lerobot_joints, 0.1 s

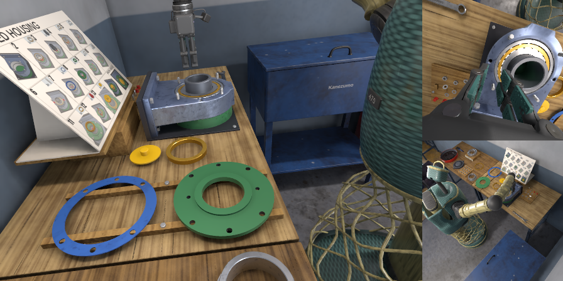R joints 148 41 28 112 -55 -64 29, 672 -294 1020, 1 -1 -100, -19 98 -1, 28. Torso joints 564. Base. Camera 481 559 1266, 14 -82 -55, -99 -11 -9
{"j1.pos": 148.4, "j2.pos": 40.8, "j3.pos": 27.6, "j4.pos": 112.0, "j5.pos": -55.4, "j6.pos": -64.4, "j7.pos": 28.6, "grip.pos": 25, "t1.pos": 564.4, "forward.pos": 0.0, "left.pos": 0.0, "turn_left.pos": 0.0}

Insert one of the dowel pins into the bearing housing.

{"j1.pos": 144.8, "j2.pos": 39.0, "j3.pos": 29.6, "j4.pos": 103.4, "j5.pos": -53.2, "j6.pos": -67.3, "j7.pos": 23.6, "grip.pos": 25, "t1.pos": 563.0, "forward.pos": -0.1, "left.pos": 0.0, "turn_left.pos": 0.0}
